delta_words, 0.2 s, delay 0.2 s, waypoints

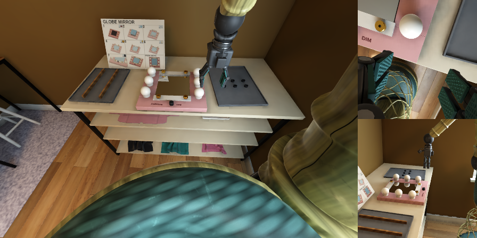R 147 346 476, -2 100 0, 100 2 -1, 80. Base. Head -19 52. Camera 521, 0 79 61, 100 0 0

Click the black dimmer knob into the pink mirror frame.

R right 14 up 5 tipright 1 close 1 B500500500 E500500
